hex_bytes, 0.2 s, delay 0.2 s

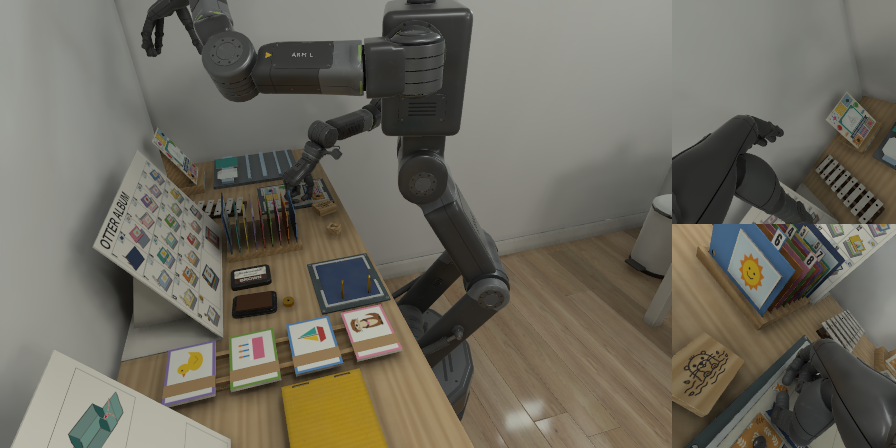R -142 617 1091, -2 100 -2, -83 -3 -56, 1, tips 18 35 106, 18 58 108, 6 44 69, -10 40 61, -21 39 55. L -388 152 1041, -1 100 5, 99 2 -17, 96, tips 15 12 123, 21 -106 124, 4 -106 125, -13 -107 122, -28 -104 102. Base. Camera 1419, -3 54 84, 100 5 0

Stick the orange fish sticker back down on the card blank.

80080080081D7CE8ABFFF8008008008008008008008007F48008008007FC80C7F1800800800800800800000800800800800800800800800800800800800800800800800800800
